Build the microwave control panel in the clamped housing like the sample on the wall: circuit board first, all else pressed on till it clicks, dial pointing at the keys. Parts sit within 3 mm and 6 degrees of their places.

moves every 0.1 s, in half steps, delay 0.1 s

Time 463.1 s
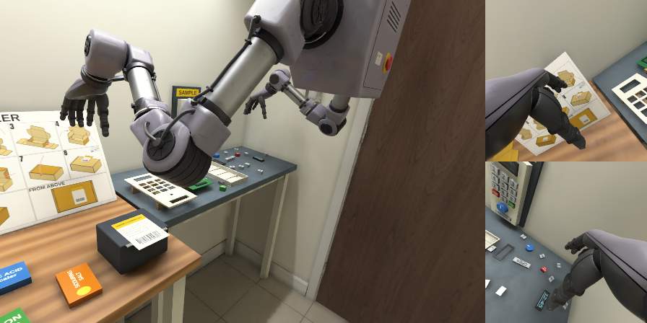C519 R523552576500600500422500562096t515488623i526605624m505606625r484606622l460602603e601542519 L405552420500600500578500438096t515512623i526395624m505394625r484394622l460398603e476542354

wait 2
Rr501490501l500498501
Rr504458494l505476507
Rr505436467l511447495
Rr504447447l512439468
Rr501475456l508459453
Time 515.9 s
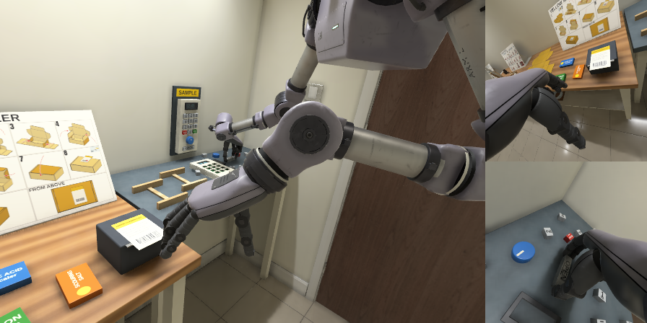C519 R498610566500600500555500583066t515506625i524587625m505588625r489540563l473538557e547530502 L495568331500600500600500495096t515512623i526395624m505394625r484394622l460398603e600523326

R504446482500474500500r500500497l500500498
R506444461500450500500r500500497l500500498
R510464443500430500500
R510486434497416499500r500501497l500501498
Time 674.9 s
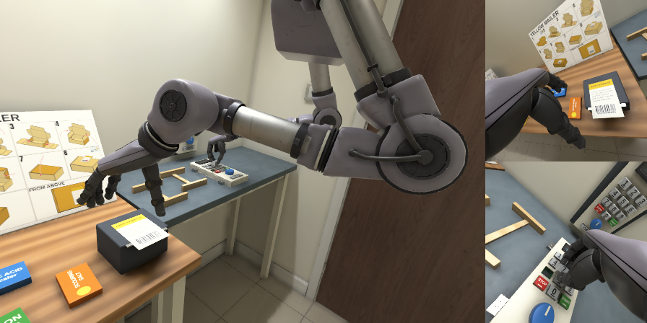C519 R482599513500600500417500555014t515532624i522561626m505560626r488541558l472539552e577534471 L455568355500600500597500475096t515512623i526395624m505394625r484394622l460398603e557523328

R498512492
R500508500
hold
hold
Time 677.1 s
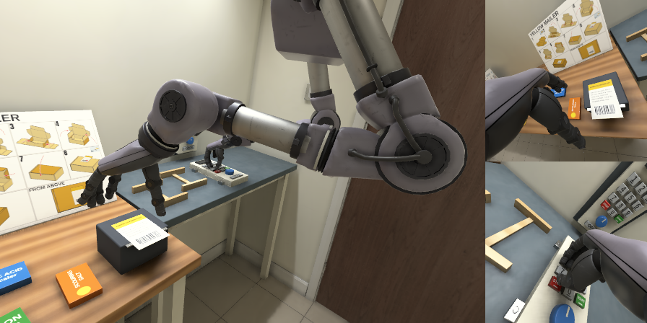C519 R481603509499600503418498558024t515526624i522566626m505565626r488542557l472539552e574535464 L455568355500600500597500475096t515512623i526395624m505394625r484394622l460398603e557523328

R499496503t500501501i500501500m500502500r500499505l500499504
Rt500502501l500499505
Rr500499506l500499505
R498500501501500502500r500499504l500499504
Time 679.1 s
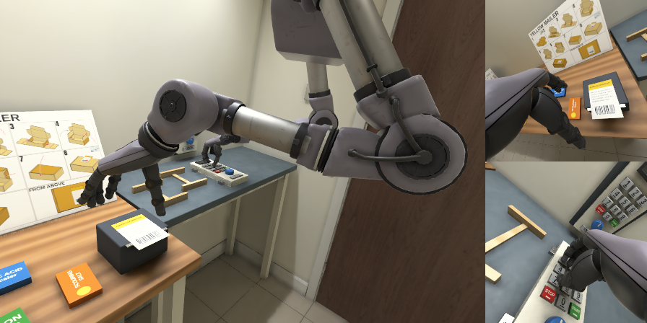C519 R479599513496600503418495558031t515525624i523571626m505571625r489540566l473538559e575535468 L455568355500600500597500475096t515512623i526395624m505394625r484394622l460398603e557523328

R562430524498506496500t500486500i501511500m500511500
R579426531497506495500t500489500i501510500m500509500
R584438531497506495500
R569460525498504496500m500503500
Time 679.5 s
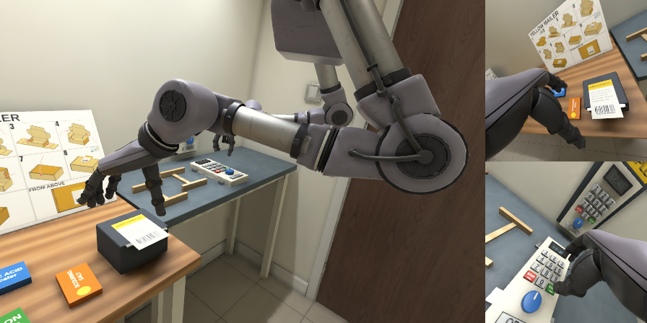C519 R492586518498600501420498561056t515512625i524583626m505582625r489540566l473538559e587528477 L455568355500600500597500475096t515512623i526395624m505394625r484394622l460398603e557523328

R544484515497502499500
R519498506497502499500
hold
hold
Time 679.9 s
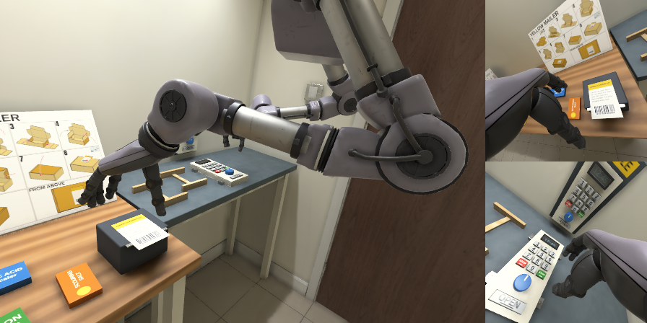C519 R500582521500600500422500562060t515509625i524584626m505584626r489540566l473538559e598516491 L455568355500600500597500475096t515512623i526395624m505394625r484394622l460398603e557523328

hold
hold
hold
hold
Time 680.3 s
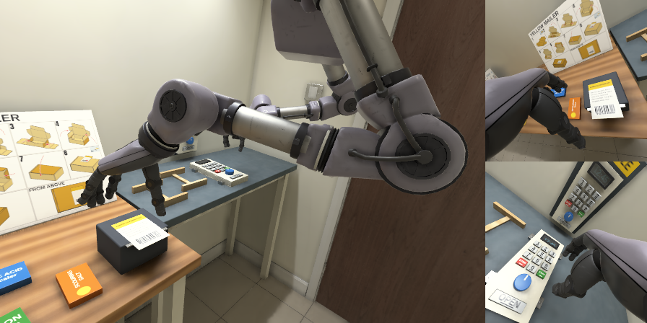C519 R500582521500600500422500562060t515509625i524584626m505584626r489540566l473538559e598516491 L455568355500600500597500475096t515512623i526395624m505394625r484394622l460398603e557523328

hold
hold
hold
hold
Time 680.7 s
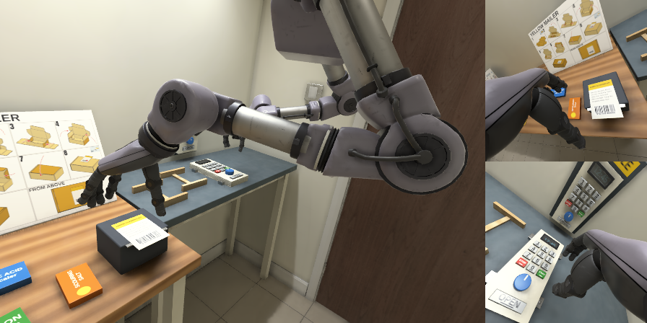C519 R500582521500600500422500562060t515509625i524584626m505584626r489540566l473538559e598516491 L455568355500600500597500475096t515512623i526395624m505394625r484394622l460398603e557523328

done
